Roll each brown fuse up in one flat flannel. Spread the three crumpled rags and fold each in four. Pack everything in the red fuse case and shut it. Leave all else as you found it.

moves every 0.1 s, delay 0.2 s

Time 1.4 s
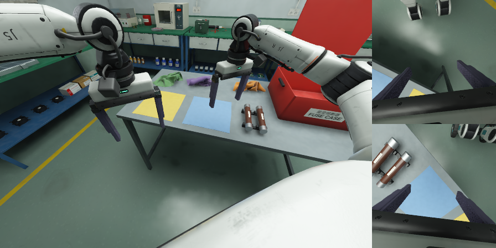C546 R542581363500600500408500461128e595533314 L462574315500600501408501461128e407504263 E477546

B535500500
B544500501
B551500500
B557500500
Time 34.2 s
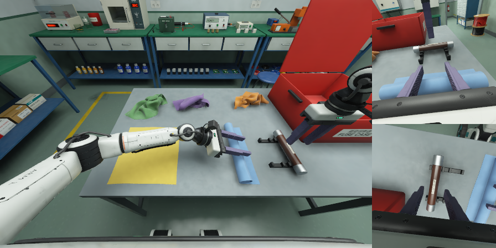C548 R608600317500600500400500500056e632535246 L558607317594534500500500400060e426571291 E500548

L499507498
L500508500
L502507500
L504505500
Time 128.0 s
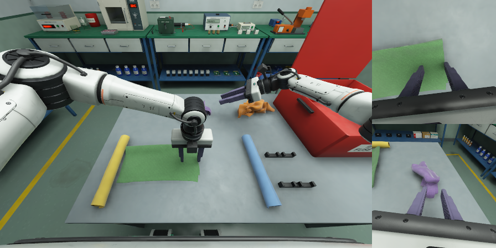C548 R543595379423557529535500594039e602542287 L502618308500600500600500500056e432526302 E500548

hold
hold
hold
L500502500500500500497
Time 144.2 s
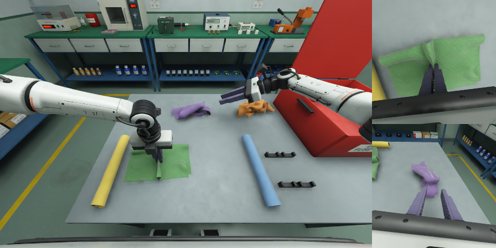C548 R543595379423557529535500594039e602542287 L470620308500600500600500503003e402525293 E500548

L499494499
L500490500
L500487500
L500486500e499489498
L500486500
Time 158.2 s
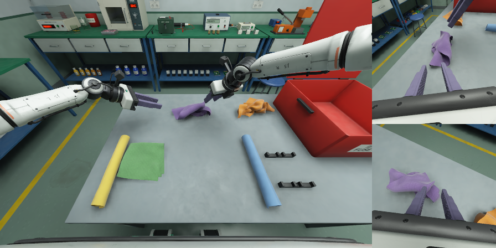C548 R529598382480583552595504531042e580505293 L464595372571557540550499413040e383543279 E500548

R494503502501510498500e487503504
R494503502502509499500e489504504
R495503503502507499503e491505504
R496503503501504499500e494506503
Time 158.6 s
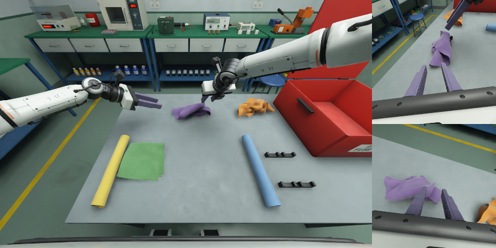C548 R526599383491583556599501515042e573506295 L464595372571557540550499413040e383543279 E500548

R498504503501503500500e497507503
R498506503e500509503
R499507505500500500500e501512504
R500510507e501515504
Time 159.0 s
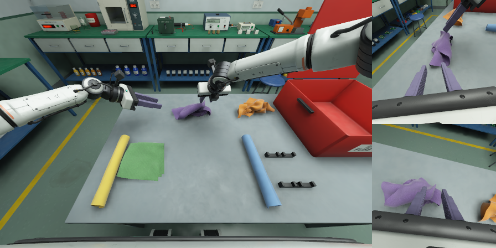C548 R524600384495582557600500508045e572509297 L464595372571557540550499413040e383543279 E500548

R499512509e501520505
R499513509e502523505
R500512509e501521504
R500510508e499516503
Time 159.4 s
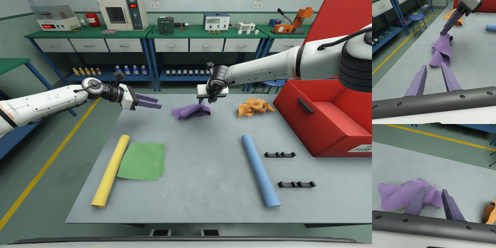C548 R524605387495582557600500508045e572518299 L464595372571557540550499413040e383543279 E500548

R500508506
R500505503
hold
hold
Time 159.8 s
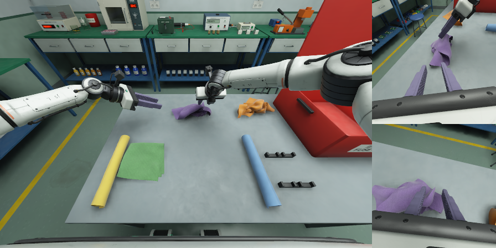C548 R524609390495582557600500508045e571523300 L464595372571557540550499413040e383543279 E500548

hold
R500500500500500500460
R500500500500500500460
R500500500500500500460
hold
R500500500500500500461
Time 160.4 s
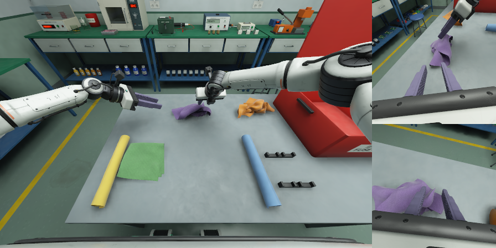C548 R524609390495582557600500508039e571523300 L464595372571557540550499413040e383543279 E500548

hold
hold
hold
hold
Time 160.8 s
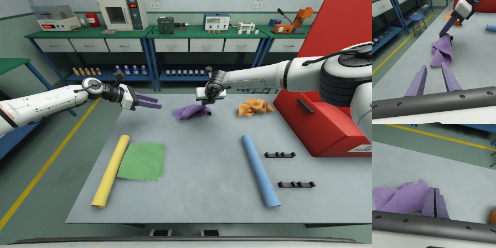C548 R524609390495582557600500508002e571523300 L464595372571557540550499413040e383543279 E500548

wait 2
R500494498 L499498497
R500488497 L497497494
R500484496 L496496493
R500482495 L496496492
R500480494 L496495491
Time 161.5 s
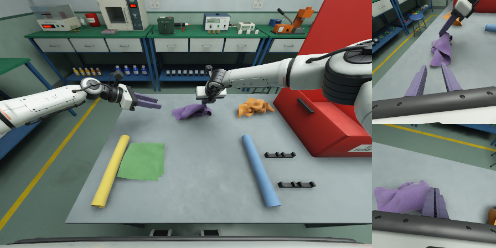C548 R524606389495582557600500508002e573520299 L463594370571557541550499413040e381542277 E500548

R500479494 L496495490
R500478493500499500500 L496495490
R499476492500498500500 L497495490
R498473491500495501500 L497495490
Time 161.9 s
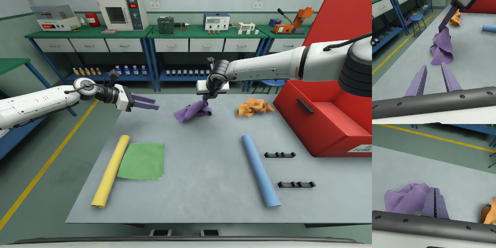C548 R524597387495582558600500509002e576514297 L461592366571557541550499413040e378541274 E500548

R497471490500493501500 L498495490
R497470488501491501500e516483489 L499495490
R497468487502489501500 L501496490500501500497
R496467487502488502500 L501496490501501499500
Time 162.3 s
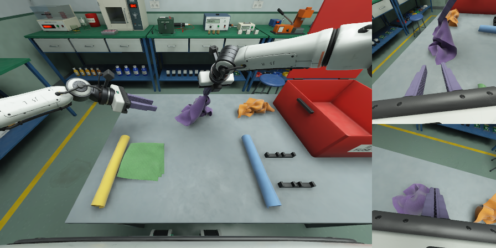C548 R523585382489581558599501517002e582507293 L460590362571557541550500413040e375539270 E500548

R495467487502488502500 L501496490501501499500
R495467486503487502500 L501496489501502498500
R495468485504487502500 L502495489501502497500
R495469485505488502500 L502495489501502497500
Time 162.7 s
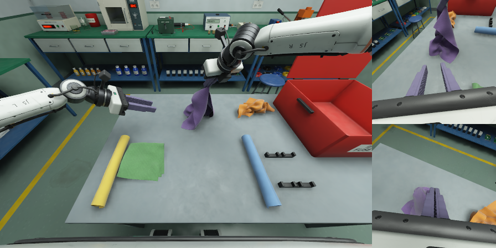C548 R521570376477578558594502534002e592502287 L461588358573556540549500413037e372539267 E500548

R495470485505488501500 L502495489501502497500
R495472485505489501500e515495487 L502496489501502497497
R495475485505490502500e514496487 L502495489501503496497
R495477485504491502500 L503496489501503496500
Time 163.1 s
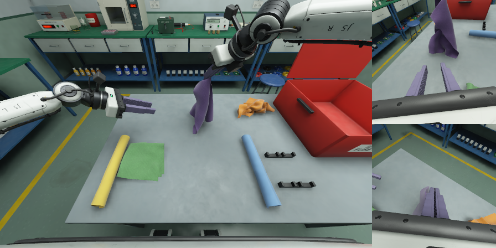C548 R519556370465573558586500551002e600500281 L461586353576552539546499411037e370540263 E500548

R495477485503491502500 L503496489502503496500
R495478483502490502500 L503495489502503496500
R495478482502489502500 L503496489502503495500
R495479481502489502500 L503497489502503495500
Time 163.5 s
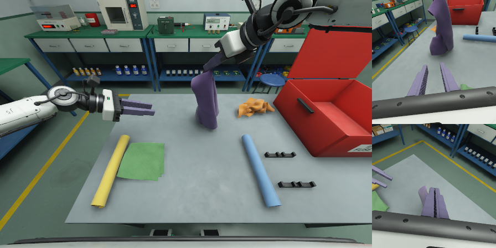C548 R517546363455568557578499563002e606500276 L462584348581546537542499409034e368542260 E500548

R494480481501489503500 L502496490502502496500
R494480481501488503500 L502496491501502496500
R494481481501488503500 L503496492502502496497
R494482483501488503500 L503497492502503496500
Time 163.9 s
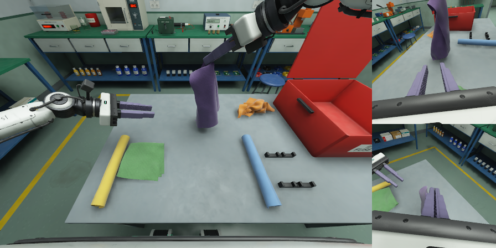C548 R514536355443565550566500575002e610503273 L463582343585540535539499408034e367544256 E500548

R494484483502489503500 L502497492502502496500
R495485485502490503500 L501498493501502497500
R496487486501491503500 L502498493501502498496
R497488488501492503500 L502498495501501498500
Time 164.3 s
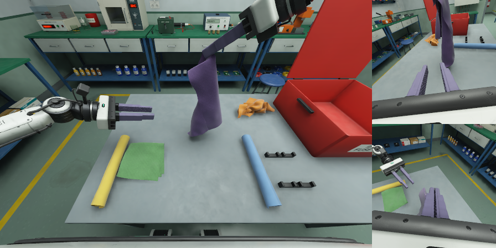C548 R512528347433561542553500585002e613505271 L464581340588534533536500407032e366545254 E500548

R497490491502494503500 L501498496501501498500
R498495495 L500498497
R499499498500498500500
R500500500500499500500
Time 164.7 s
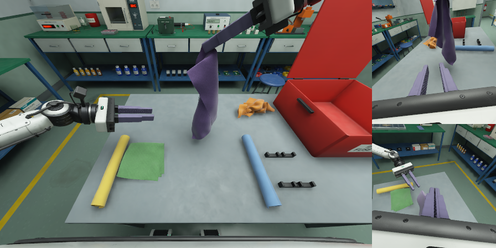C548 R510523342426557536544500590002e614507271 L465580337589531532534500406030e366546253 E500548

hold
hold
hold
hold
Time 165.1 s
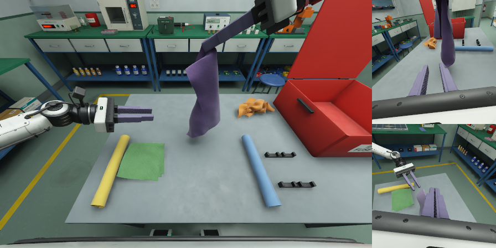C548 R510523342426557535543500590002e614507271 L465580337590531532534500406030e366546253 E500548

hold
hold
hold
hold
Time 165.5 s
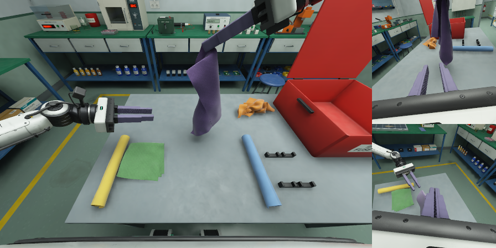C548 R510524342426557535543500590002e614507271 L465580337590531532534500406030e366546253 E500548

hold
hold
hold
hold
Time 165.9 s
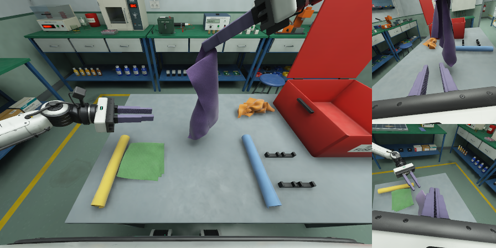C548 R510524342426557535543500590002e614507271 L465580337590531532534500406030e366546253 E500548

hold
hold
hold
hold
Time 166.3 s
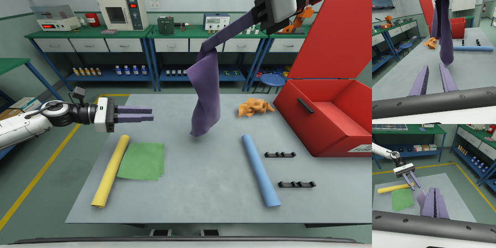C548 R510524342426557535543500590002e614507271 L465580337590531532534500406030e366546253 E500548

hold
hold
hold
hold
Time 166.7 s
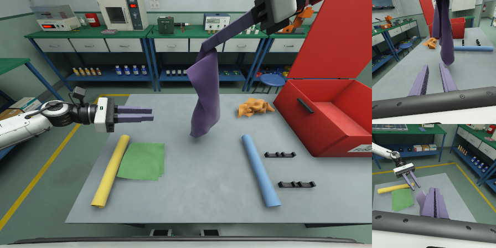C548 R510524342426557535543500590002e614507271 L465580337590531532534500406030e366546253 E500548

hold
hold
hold
hold
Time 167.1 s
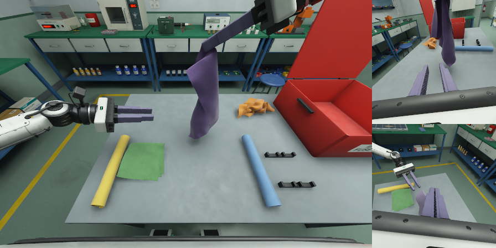C548 R510524342426557535543500590002e614507271 L465580337590531532534500406030e366546253 E500548

hold
hold
hold
hold
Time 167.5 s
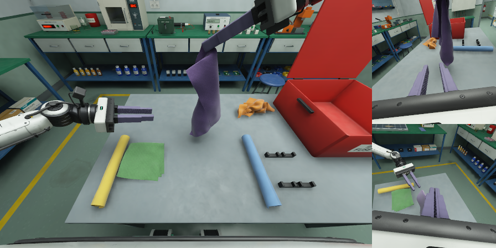C548 R510524342426557535543500590002e614507271 L465580337590531532534500406030e366546253 E500548

hold
hold
hold
hold
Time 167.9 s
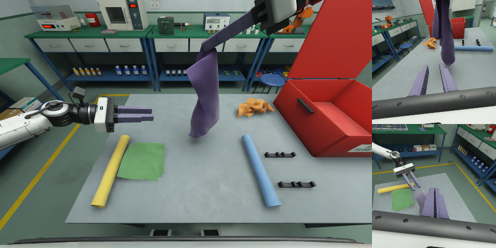C548 R510524342426557535543500590002e614507271 L465580337590531532534500406030e366546253 E500548

hold
hold
hold
hold
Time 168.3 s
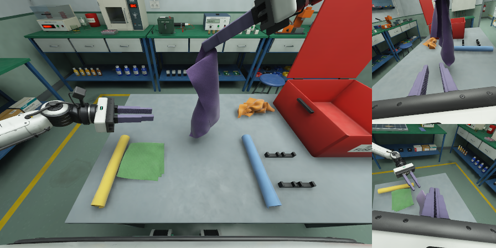C548 R510524342426557535543500590002e614507271 L465580337590531532534500406030e366546253 E500548

hold
hold
hold
hold
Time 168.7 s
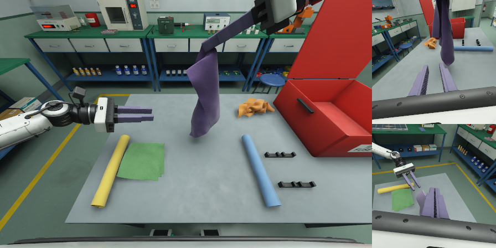C548 R510524342426557535543500590002e614507271 L465580337590531532534500406030e366546253 E500548

hold
hold
hold
hold
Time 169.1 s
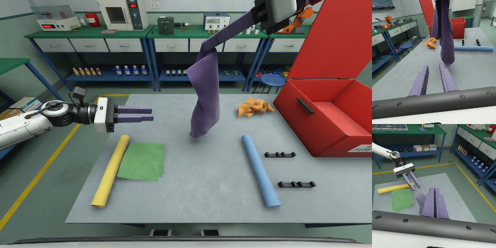C548 R510524342426557535543500590002e614507271 L465580337590531532534500406030e366546253 E500548

hold
hold
hold
hold
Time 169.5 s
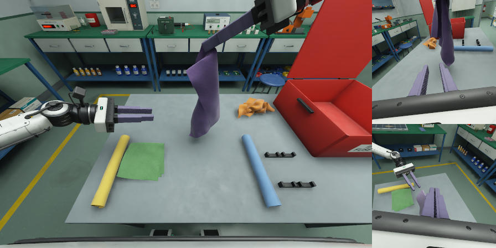C548 R510524342426557535543500590002e614507271 L465580337590531532534500406030e366546253 E500548

hold
hold
hold
hold
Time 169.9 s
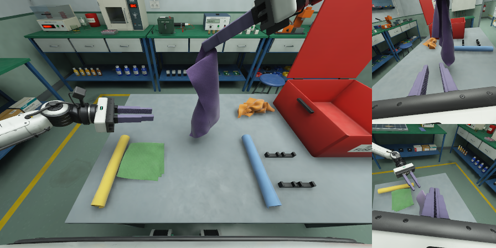C548 R510524342426557535543500590002e614507271 L465580337590531532534500406030e366546253 E500548

hold
hold
hold
hold
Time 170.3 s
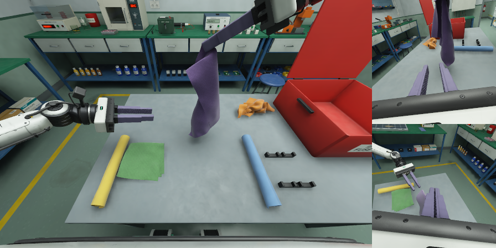C548 R510524342426557535543500590002e614507271 L465580337590531532534500406030e366546253 E500548

hold
hold
hold
hold
hold
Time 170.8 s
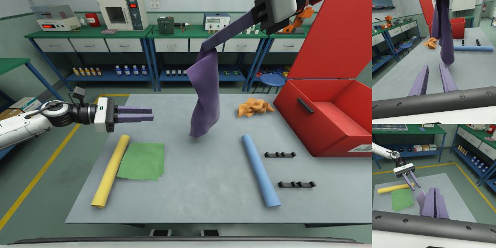C548 R510524342426557535543500590002e614507271 L465580337590531532534500406030e366546253 E500548

hold
R500497500 L503500499496499497500
R500493500 L506500499493498495500
R500491499e498492498 L508500499491498494500
R499490499e497492499 L508500498489499493497
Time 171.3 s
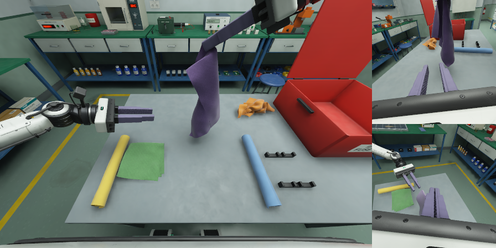C548 R510522342426557535543500590002e614507271 L466580337590529532535493407030e366546253 E500548

R500489500 L509500498488499492500
R500489501 L510500498487498492500e503501506
R500489500 L510500498487498492500
R500488499 L510499498487498491500
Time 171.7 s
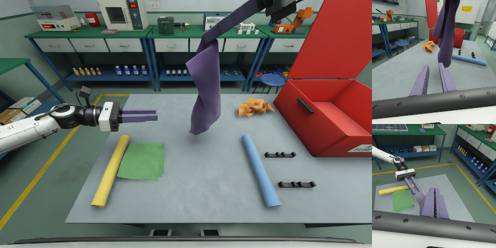C548 R510518342426557535543500590002e613504271 L470580336593524529535472410027e368548255 E500548

R500487500 L510500498485499491500
R500486500 L511500498485499491500
R500486500 L512500497484499491500
R500487500 L512500497484499491500
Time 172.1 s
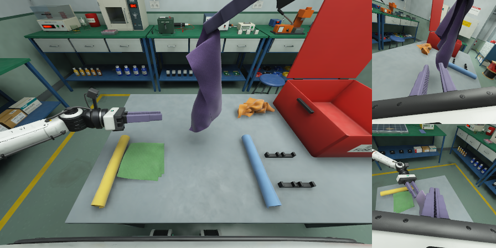C548 R510512342426557535543500590002e611502271 L475580335595518526531449420027e369550258 E500548

R500487500 L511500498484500491500
R500487500 L512500498484501491500
R500487500 L512500498484501491500
R500486500 L512500497484500492500
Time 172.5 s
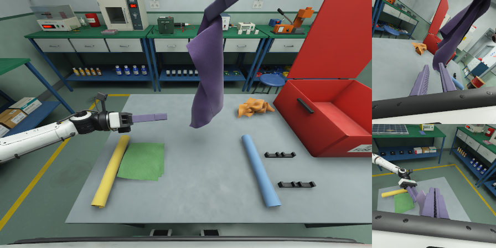C548 R510506342426557535543500590002e610500272 L480580334597510522523427436027e372554261 E500548

R500488500 L511500497484501492500
R499489500 L511499497484501492497
R500489500 L511500498485501492500
R500489500 L511500498486502493500
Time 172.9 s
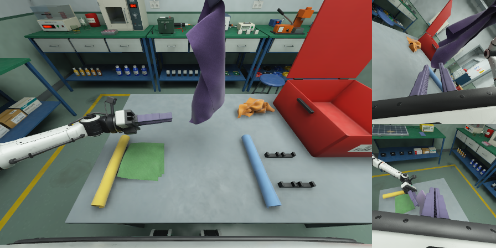C548 R510501342426557535543500590002e608498272 L485580333598503519512411456027e374557263 E500548

R500490500 L510500498486502493497
R500492500 L510500498487502493497e506503507
R500493500 L509501498488502494500
R500494501 L508499499489502495500
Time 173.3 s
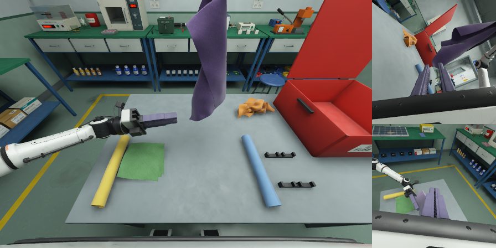C548 R510496342426557535543500590002e606496272 L490580332599496516500403476024e377559266 E500548

R500497500 L507500499489502496500
L507501498490502496500
L506500498492502496500
L505500499494501497500
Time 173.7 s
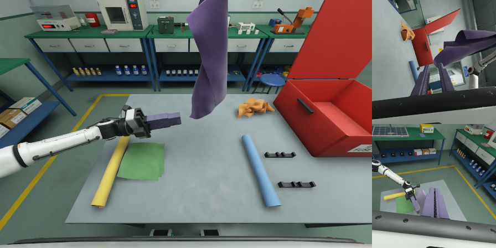C548 R510495342426557535543500590002e606495273 L493580331599492514493401492024e380561269 E500548

L503500500496501498500
hold
hold
hold
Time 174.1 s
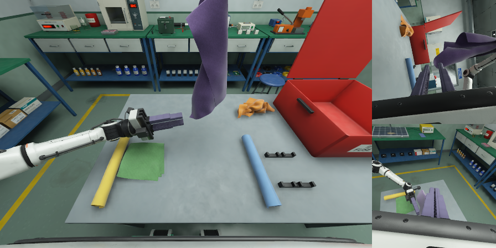C548 R510495342426557535543500590002e606495273 L495580331599489513489401499024e381562269 E500548

L504501500
L509502501
L512502502
L512502502
L511501501
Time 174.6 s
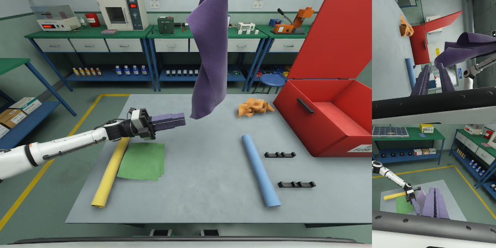C548 R510495342426557535543500590002e606495273 L498580331599489513489401499024e383563271 E500548

L510500501
L509499502
L508499502
L507499502
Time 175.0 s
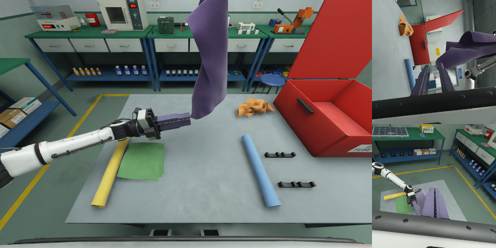C548 R510495342426557535543500590002e606495273 L502581332599489513489401499024e386564273 E500548

L505499501
L503500501
L501500500
hold
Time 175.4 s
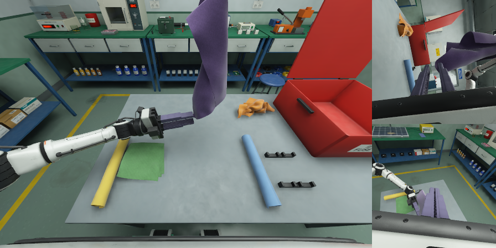C548 R510495342426557535543500590002e606495273 L505580333599489513489401499024e387565274 E500548

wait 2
L500498500500500500489
L500496500500500500475
L499495500
L499496500
hold
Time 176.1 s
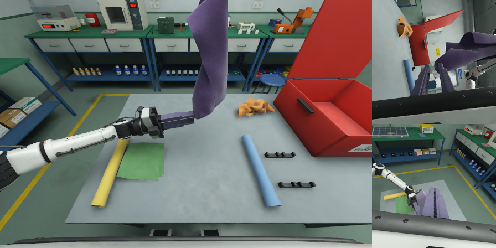C548 R510495342426557535543500590002e606495273 L505579333599489513489401499024e387564274 E500548

hold
hold
hold
hold
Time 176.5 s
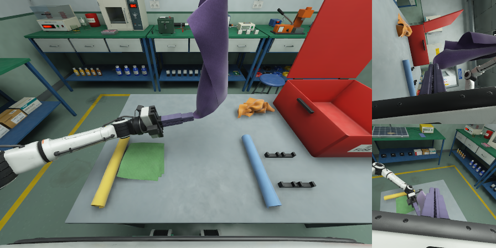C548 R510495342426557535543500590002e606495273 L505578333599489513489401499002e386564274 E500548

hold
hold
hold
hold
